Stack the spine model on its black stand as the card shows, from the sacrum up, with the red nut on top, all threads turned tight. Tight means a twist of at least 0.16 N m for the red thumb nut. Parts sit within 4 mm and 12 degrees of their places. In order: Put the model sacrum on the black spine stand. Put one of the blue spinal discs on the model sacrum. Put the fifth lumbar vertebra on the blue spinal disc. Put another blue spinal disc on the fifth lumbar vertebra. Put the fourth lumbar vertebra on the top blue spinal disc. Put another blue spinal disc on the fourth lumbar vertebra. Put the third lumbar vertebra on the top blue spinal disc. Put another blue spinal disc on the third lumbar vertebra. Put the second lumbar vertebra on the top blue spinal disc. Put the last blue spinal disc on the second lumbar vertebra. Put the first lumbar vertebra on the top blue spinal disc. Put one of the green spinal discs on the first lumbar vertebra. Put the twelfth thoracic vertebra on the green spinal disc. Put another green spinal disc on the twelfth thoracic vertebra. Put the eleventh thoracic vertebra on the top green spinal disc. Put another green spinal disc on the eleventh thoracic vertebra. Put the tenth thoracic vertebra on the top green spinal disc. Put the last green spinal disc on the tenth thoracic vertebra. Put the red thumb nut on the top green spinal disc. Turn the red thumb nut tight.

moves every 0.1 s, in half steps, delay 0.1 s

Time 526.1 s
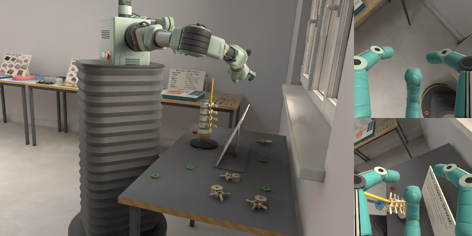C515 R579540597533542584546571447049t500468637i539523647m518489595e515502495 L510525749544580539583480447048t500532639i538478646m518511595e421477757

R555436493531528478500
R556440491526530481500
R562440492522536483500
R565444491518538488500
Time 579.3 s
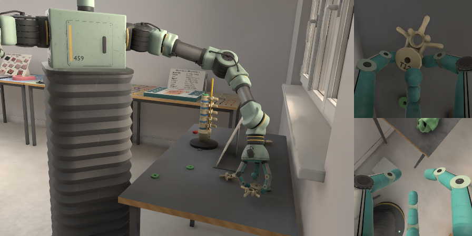C515 R397525397514580442402520504044t500470647i526515647m474515647e322501438 L572620478498592460400497498034t500524635i525482648m518511595e550523551

L393436506499576502500
L391438506499576502500
L390438507499576502500
L390440507500578500500
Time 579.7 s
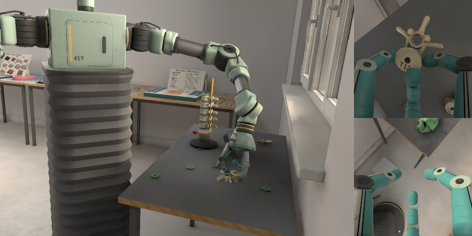C515 R397525397513580442402520504044t500470647i526515647m474515647e322501438 L555610479482592464408498540034t500524635i525482648m518511595e552516557

L394442509500578500500
L397444508500578500500
L399446507499576502500
L404448505499576502500
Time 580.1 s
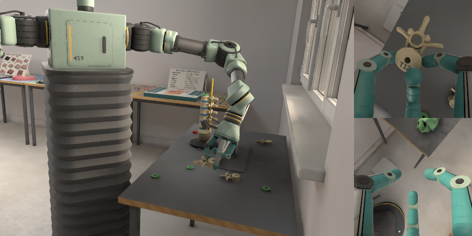C515 R397525397513580442402520504044t500470647i526515647m474515647e322501438 L537601481469592475435498576034t500524635i525482648m518511595e552513558

L408450506499576502500e496484455
L415452505500576500500e494478447
L421454506500576500500e491482440
L429454502500576500500
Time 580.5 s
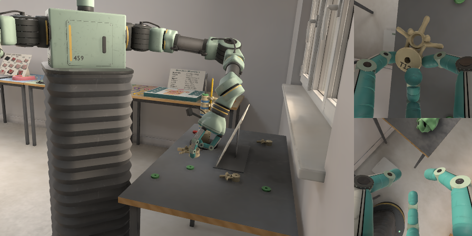C515 R397525397513580442402520504044t500470647i526515647m474515647e322501438 L522593482461592490474499596034t500524635i525482648m518511595e552510553

L434456502501576503500
L439456500501576503500
L443458502501576503500
L448458499500576500500
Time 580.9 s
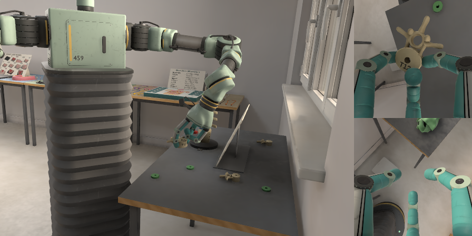C515 R397525397514580442402520504044t500470647i526515647m474515647e322500438 L511586483460591508518499598034t500524635i525482648m518511595e550507543

L451458498500576500500
L453458497500576500500
L456458496499576502500
L459458495499576502500
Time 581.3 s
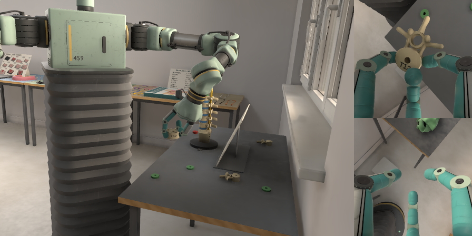C515 R397525397513580442402520504044t500470647i526515647m474515647e322500438 L503579482468591524558499581034t500524635i525482648m518511595e547505532

L461458494499576502500
L463458495500576500500
L465458496500576500500
L465456496500576500500
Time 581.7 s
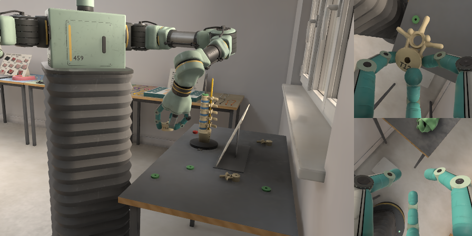C515 R397525397514580442402520504044t500470647i526515647m474515647e322500438 L497573482480591536587500549034t500524635i525482648m518511595e542501522

L466454494500576500500
L466452494500576500500
L466452492500576500500
L466452492502576501500
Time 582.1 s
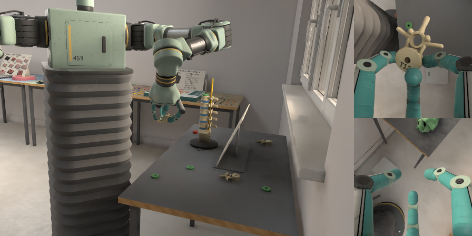C515 R396525397514580442402520504044t500470647i526515647m474515647e322500438 L492566480498591541600500506034t500524635i525482648m518511595e535496512

L466450492502576501500
L466448492502574501500
L466444492500574500500
L466442492500574500500
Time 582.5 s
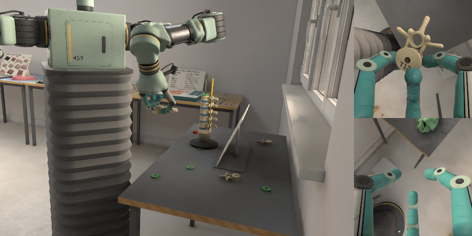C515 R396525397514580442402520504044t500470647i526515647m474515647e322500438 L486558478515591538593500463034t500524635i525482648m518511595e528490505

L465438490500576500500
L463434489500576500500
L461428485500576500500
L457418484500572500500e453436482
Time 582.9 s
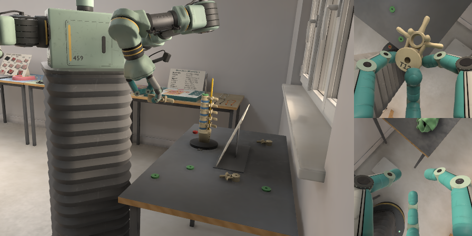C515 R396525397514580442402520504044t500470647i526515647m474515647e322500438 L481547476530591528568500427034t500524635i525482648m518511595e521483499

L456414481500568500500e451426488
L461420483500554500500e454424496
L469434487500538500500e463440499
L481458494
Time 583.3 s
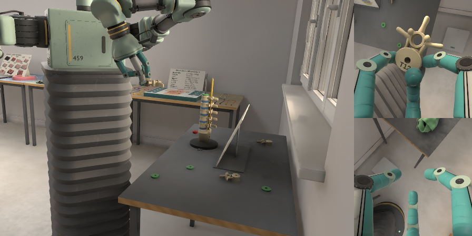C515 R396525397514580442402520504044t500470647i526515647m474515647e322500438 L474534472538591515537500407034t500524635i525482648m518511595e513471497

hold
hold
hold
hold
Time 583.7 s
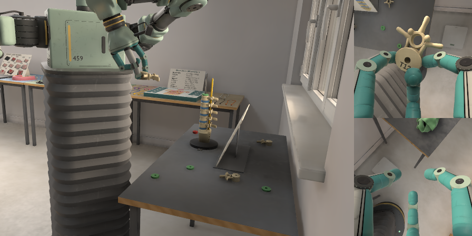C515 R396525397514580442402520504044t500470647i526515647m474515647e323501437 L472531471539591513531500405034t500524635i525482648m518511595e510466497

hold
hold
hold
L503498503
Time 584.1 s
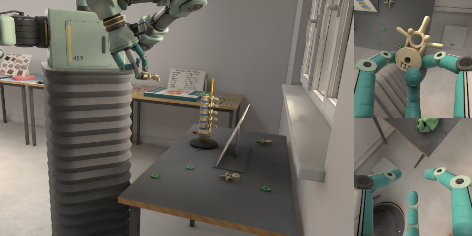C515 R396525397514580442402520504044t500470647i526515647m474515647e322500438 L472531471539591513532500405034t500524635i525482648m518511595e510466497

L505498504
hold
hold
hold
hold
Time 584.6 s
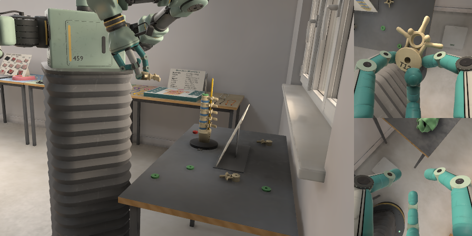C515 R396525397514580442402520504044t500470647i526515647m474515647e322501438 L473531471539591513532500405034t500524635i525482648m518511595e510466498

B498502501
B492509503
B483519507
B473529511
B465537515
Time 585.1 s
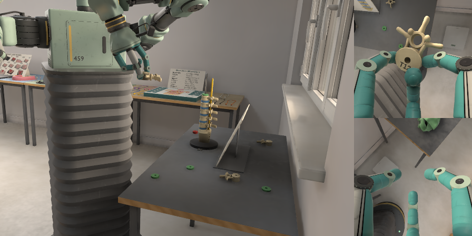C515 R398526399514581443402520504044t500470647i526515647m474515647e325500441 L474531474539591514532501405034t500524635i525482648m518511595e513466503

B458543518
L501496509499502502500 B454548520
B452549520
B453549520
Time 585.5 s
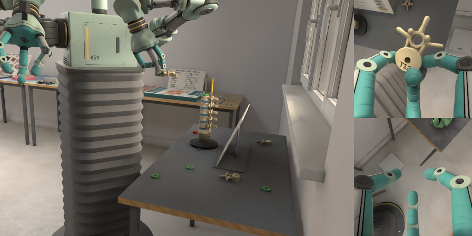C515 R414525423517580443402520499044t500470647i526515647m474515647e338500458 L486530501538591515537500407034t500524635i525482648m518511595e522466530

B456546519
B462541517
B468534514
B476525510
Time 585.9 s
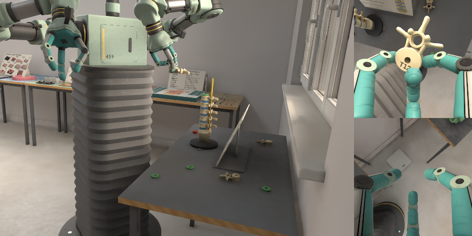C515 R429525448520580444402520494044t500470647i526515647m474515647e351501479 L497531530537592517541500409034t500524635i525482648m518511595e531467559

B485515506
B494507503
B494509504
B489519506
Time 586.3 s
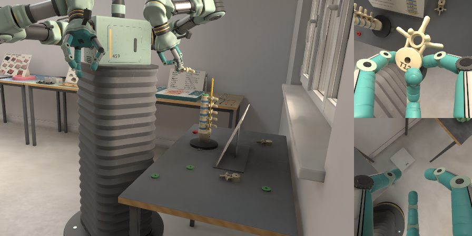C515 R435524458521580444402519492044t500470647i526515647m474515647e356501487 L501531541536592517543500410034t500524635i525482648m518511595e535467571

B481531511
B474542514
B468550518
B465556520
